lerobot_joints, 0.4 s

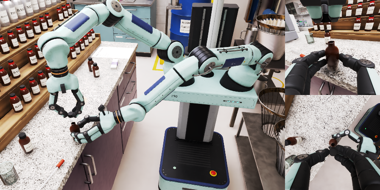R joints 48 34 38 68 -68 96 -159, 585 -585 159, 0 0 -100, -49 87 0, 15, tips 0 -20 176, 15 18 178, -15 17 178. L joints -49 89 2 57 143 28 -89, 575 -580 43, 37 -89 -26, -92 -38 0, 34, tips 0 29 176, 15 -28 178, -15 -28 178. Torso joints 502. Camera 1229 -157 722, -81 -16 -56, -18 98 -1
{"right_j1.pos": 48.4, "right_j2.pos": 33.6, "right_j3.pos": 37.5, "right_j4.pos": 68.3, "right_j5.pos": -68.4, "right_j6.pos": 95.6, "right_j7.pos": -159.4, "right_grip.pos": 10, "right_thumb_x.pos": 0.0, "right_thumb_y.pos": -20.1, "right_thumb_z.pos": 176.1, "right_index_x.pos": 15.2, "right_index_y.pos": 17.6, "right_index_z.pos": 177.6, "right_middle_x.pos": -15.2, "right_middle_y.pos": 17.0, "right_middle_z.pos": 177.5, "left_j1.pos": -48.7, "left_j2.pos": 88.6, "left_j3.pos": 1.7, "left_j4.pos": 57.0, "left_j5.pos": 143.4, "left_j6.pos": 27.8, "left_j7.pos": -88.6, "left_grip.pos": 22, "left_thumb_x.pos": 0.0, "left_thumb_y.pos": 28.7, "left_thumb_z.pos": 176.4, "left_index_x.pos": 15.2, "left_index_y.pos": -27.6, "left_index_z.pos": 178.2, "left_middle_x.pos": -15.2, "left_middle_y.pos": -28.3, "left_middle_z.pos": 178.1, "t1.pos": 502.3}

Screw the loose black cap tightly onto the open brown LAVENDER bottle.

{"right_j1.pos": 50.1, "right_j2.pos": 34.0, "right_j3.pos": 37.6, "right_j4.pos": 71.0, "right_j5.pos": -67.3, "right_j6.pos": 91.8, "right_j7.pos": -157.4, "right_grip.pos": 0, "right_thumb_x.pos": 0.0, "right_thumb_y.pos": -12.1, "right_thumb_z.pos": 173.5, "right_index_x.pos": 15.2, "right_index_y.pos": 10.7, "right_index_z.pos": 175.4, "right_middle_x.pos": -15.2, "right_middle_y.pos": 10.9, "right_middle_z.pos": 175.6, "left_j1.pos": -48.7, "left_j2.pos": 88.6, "left_j3.pos": 1.7, "left_j4.pos": 57.0, "left_j5.pos": 143.3, "left_j6.pos": 27.8, "left_j7.pos": -88.5, "left_grip.pos": 13, "left_thumb_x.pos": 0.0, "left_thumb_y.pos": 19.0, "left_thumb_z.pos": 173.6, "left_index_x.pos": 15.2, "left_index_y.pos": -19.7, "left_index_z.pos": 176.4, "left_middle_x.pos": -15.2, "left_middle_y.pos": -20.4, "left_middle_z.pos": 176.3, "t1.pos": 502.3}
